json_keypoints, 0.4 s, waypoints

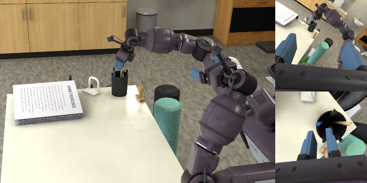R 641 -682 175, 27 -31 -91, -56 -82 11, 22. L 473 -67 421, 28 -96 -7, -91 -29 28, 94. Camera 1036 1093 950, -24 -86 -45, -97 25 4
{"right": {"points": [608.2, -645.0, 284.5, 652.9, -665.0, 173.0, 629.2, -699.4, 177.6]}, "left": {"points": [439.8, 48.2, 429.4, 421.3, -83.1, 437.1, 525.6, -50.1, 404.9]}}

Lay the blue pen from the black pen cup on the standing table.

{"right": {"points": [624.8, -654.8, 266.4, 669.4, -675.7, 155.0, 645.7, -710.1, 159.9]}, "left": {"points": [439.7, 48.3, 429.6, 421.2, -83.0, 437.4, 525.5, -50.1, 405.1]}}
